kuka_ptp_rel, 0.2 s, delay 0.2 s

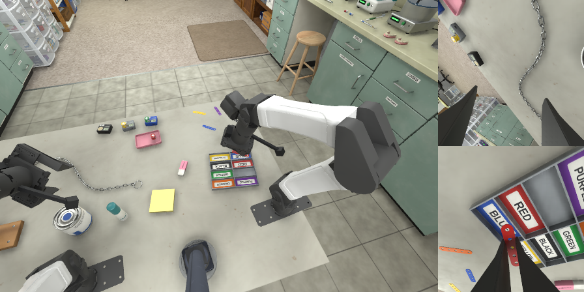R joints 19 -20 135 49 87 -37, 265 -249 59, 25 13 -96, -82 56 -13, 12. L joints -14 -37 134 42 76 32, 306 294 147, 68 -8 -73, -45 74 -50, 75. Camera -90 -26 638, 57 -21 -80, -34 -94 0

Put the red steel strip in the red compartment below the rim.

R: PTP_REL {A1 -0.49, A2 2.75, A3 -0.92, A4 1.90, A5 -0.99, A6 -6.20}
R: GRIP(9.3)
